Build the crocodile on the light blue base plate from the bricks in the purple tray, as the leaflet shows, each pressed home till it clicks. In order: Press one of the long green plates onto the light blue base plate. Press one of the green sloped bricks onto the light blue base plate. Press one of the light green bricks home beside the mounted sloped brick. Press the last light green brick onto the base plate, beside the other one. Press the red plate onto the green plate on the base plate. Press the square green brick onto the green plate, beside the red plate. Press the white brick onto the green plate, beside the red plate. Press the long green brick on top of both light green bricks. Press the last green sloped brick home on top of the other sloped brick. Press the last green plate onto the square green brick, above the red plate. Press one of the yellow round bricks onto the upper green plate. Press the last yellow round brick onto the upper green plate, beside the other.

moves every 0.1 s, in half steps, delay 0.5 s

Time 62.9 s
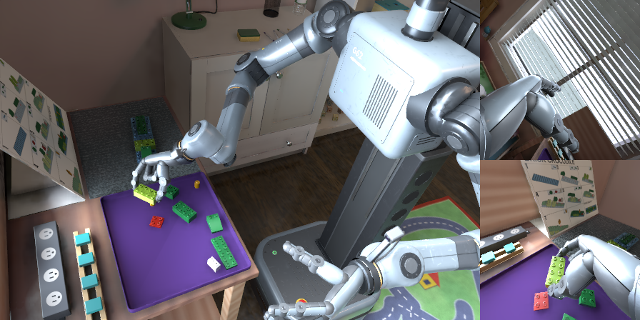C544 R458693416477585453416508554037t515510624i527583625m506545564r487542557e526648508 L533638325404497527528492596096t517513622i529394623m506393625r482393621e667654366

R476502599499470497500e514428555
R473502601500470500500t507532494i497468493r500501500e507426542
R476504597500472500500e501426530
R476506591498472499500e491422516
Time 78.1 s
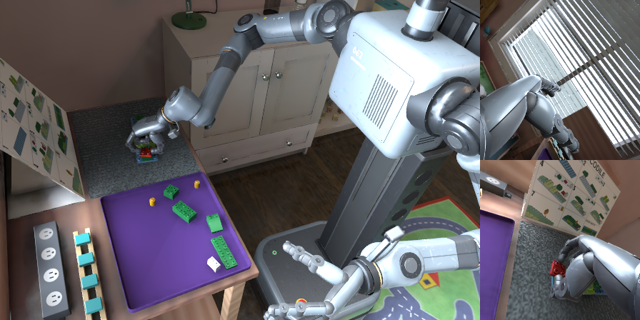C544 R449698459496600499401496512014t517524608i526566610m506544566r487541559e524628531 L533638325404497527528492596096t517513622i529394623m506393625r482393621e667654366

R474514599500488500500
R478520585498488499500e502480507
R486526554498492499500
R492526525500496500500
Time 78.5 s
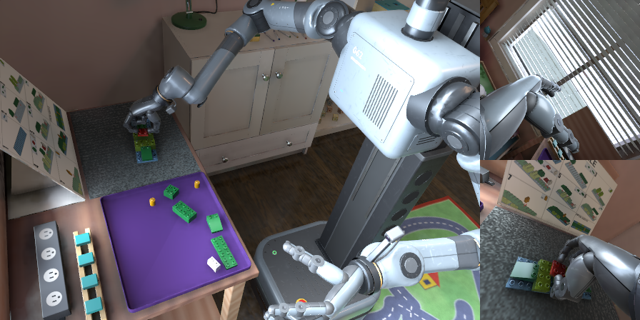C544 R442698482497600497400497502014t517524608i526566610m506544566r487541559e530618542 L533638325404497527528492596096t517513622i529394623m506393625r482393621e667654366

R498522508
hold
R501502498
hold
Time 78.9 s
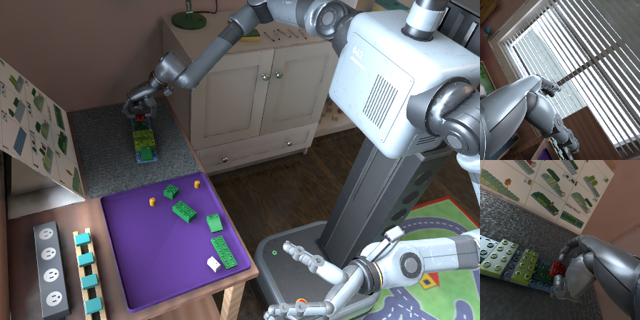C544 R436702505498600496400497492014t517524608i526566610m506544566r487541559e532613545 L533638325404497527527492596096t517513622i529394623m506393625r482393621e667654367

hold
hold
R501502496500494500500
R504502495499490502500
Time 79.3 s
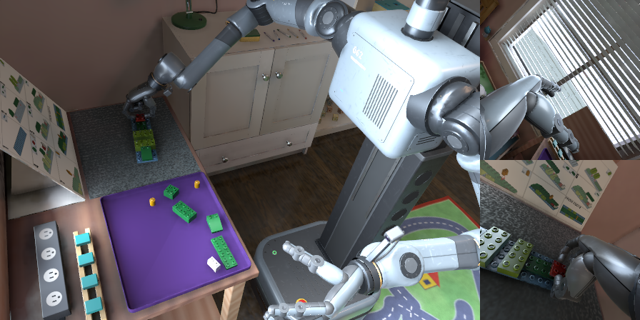C544 R435705506498600496400498490014t517524608i526566610m506544566r487541559e532615544 L533638325404497527527492596096t517513622i529394623m506393625r482393621e667654367

R503504499
R502506501
R500506500
R498506499
hold
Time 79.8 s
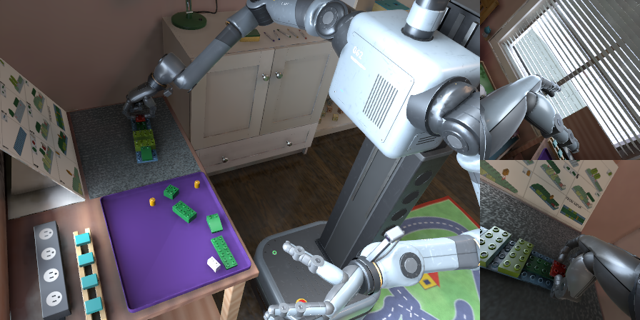C544 R435706506498600496401497489014t517524608i526566610m506544566r487541559e532615544 L533638325404497527527492596096t517513622i529394623m506393625r482393621e667654367

R501502498
hold
hold
hold
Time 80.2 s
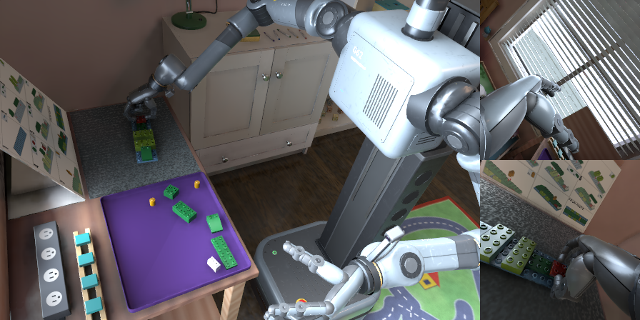C544 R435707506497600495401497486014t517524608i526566610m506544566r487541559e532615544 L533638325404497527527492596096t517513622i529394623m506393625r482393621e667654367

Ri500496499m500500499r500501499
Rt500501500i500499500m500500499r500501500
Rt500499500i500501500m500500501r500499500
R500502500t500498500m500500501r500499501
Rt500497500i500502500
Rt500497500i500503500
Rt500494500i501508500m500500501r500500501
